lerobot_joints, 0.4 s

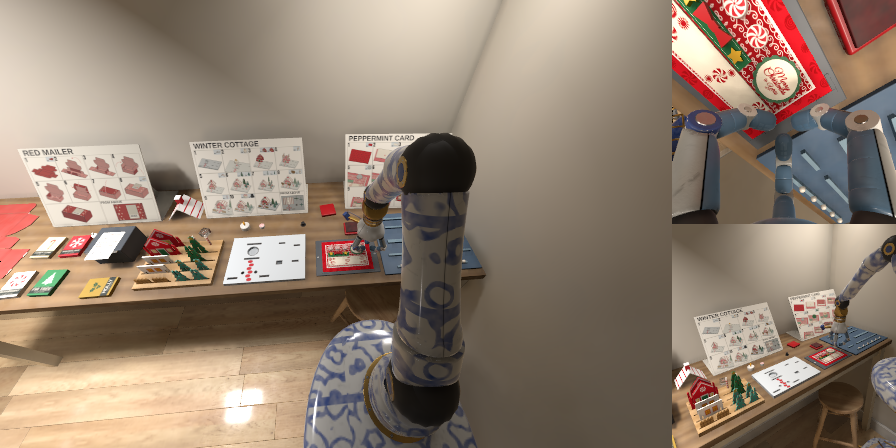R joints 3 31 2 114 -1 34 66, 488 -8 44, 3 0 -100, 40 -91 1, 18, tips 0 -17 133, 14 8 133, -14 8 133. Torso joints 506. Base. Head -5 49. Camera 18 145 727, 65 -6 -76, -9 -100 0
{"j1.pos": 2.7, "j2.pos": 30.5, "j3.pos": 1.9, "j4.pos": 113.9, "j5.pos": -1.4, "j6.pos": 33.9, "j7.pos": 66.2, "grip.pos": 12, "thumb_x.pos": 0.0, "thumb_y.pos": -17.3, "thumb_z.pos": 133.0, "index_x.pos": 14.5, "index_y.pos": 8.1, "index_z.pos": 132.9, "middle_x.pos": -14.4, "middle_y.pos": 8.0, "middle_z.pos": 132.7, "t1.pos": 505.9, "forward.pos": 0.0, "left.pos": 0.0, "turn_left.pos": 0.0, "pan.pos": -4.9, "tilt.pos": 49.2}

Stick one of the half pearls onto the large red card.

{"j1.pos": 17.6, "j2.pos": 29.5, "j3.pos": 3.7, "j4.pos": 115.9, "j5.pos": -2.7, "j6.pos": 32.8, "j7.pos": 52.0, "grip.pos": 13, "thumb_x.pos": 0.0, "thumb_y.pos": -17.4, "thumb_z.pos": 133.2, "index_x.pos": 14.7, "index_y.pos": 8.3, "index_z.pos": 133.1, "middle_x.pos": -14.6, "middle_y.pos": 8.2, "middle_z.pos": 132.9, "t1.pos": 505.6, "forward.pos": 0.0, "left.pos": 0.0, "turn_left.pos": 0.0, "pan.pos": -4.9, "tilt.pos": 49.1}
